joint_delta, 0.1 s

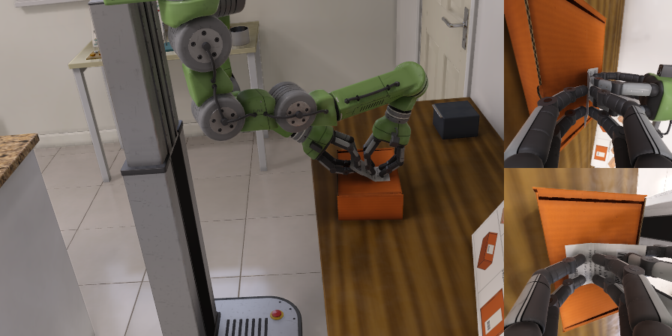R joints -21 5 63 27 130 145 -30, 466 -16 91, -29 2 -96, -95 8 29, 8, tips 19 -11 145, 18 14 146, -18 14 147, -18 -12 146. L joints -58 -36 33 107 113 85 30, 405 -15 114, 80 -6 -60, 60 -5 80, 0, tips 18 7 146, 18 -8 147, -18 -9 147, -18 6 147. Torso joints 744. Base. Camera 277 -1321 849, -9 87 -49, 99 5 -11

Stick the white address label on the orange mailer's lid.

R502502485503510490504518t499481506i500500500m500500500r500486504 L501498506504503510489506t500506499i500494499m500495499r500507499 B500500500
